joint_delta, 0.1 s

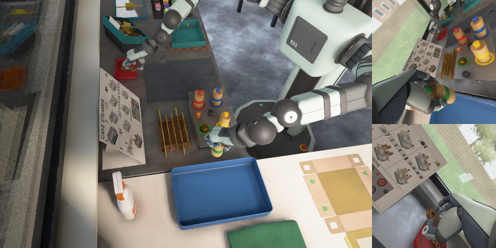R joints 110 40 45 74 35 20 -34, 677 -377 109, 21 -9 -97, 90 -36 23, 10, tips 14 23 91, 15 54 92, 6 38 52, -9 36 47. L joints 119 26 47 65 27 -43 -86, 630 153 202, 0 0 -100, -47 88 0, 28, tips 13 -18 104, 20 -60 105, 6 -59 105, -9 -36 47. Torso joints 568. Base. Camera 968 436 929, -33 -46 -82, -84 54 4

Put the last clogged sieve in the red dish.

R449509478414434478484490t500506497i502490495m500500500r500500500 L500500500499500500500485t502473491i498515496m499511496r500501500
